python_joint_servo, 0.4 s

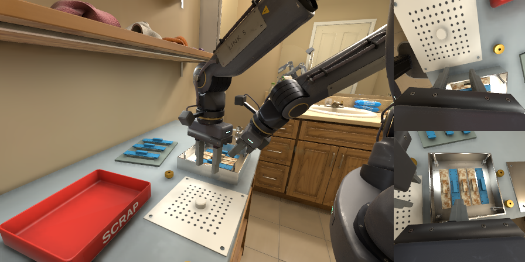R joints -84 60 -43 98 -10 28 45, 442 138 65, 59 -2 -81, 23 -96 19, 0. L joints -10 25 -13 102 -18 54 -83, 454 246 62, 0 0 -100, 100 -3 0, 45. Torso joints 462. Base. Camera 185 593 301, 63 -71 -31, -74 -68 3
right.servo_j([-1.470, 1.053, -0.759, 1.703, -0.168, 0.484, 0.788])
right.gripper.move(0.000)
left.servo_j([-0.170, 0.441, -0.226, 1.775, -0.317, 0.946, -1.450])
left.gripper.move(0.045)
torso.move(0.462)
base.move(0.000, 0.000, 0.000)

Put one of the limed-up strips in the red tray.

left.servo_j([-0.120, 0.527, -0.039, 1.680, -0.393, 1.000, -2.158])
left.gripper.move(0.020)
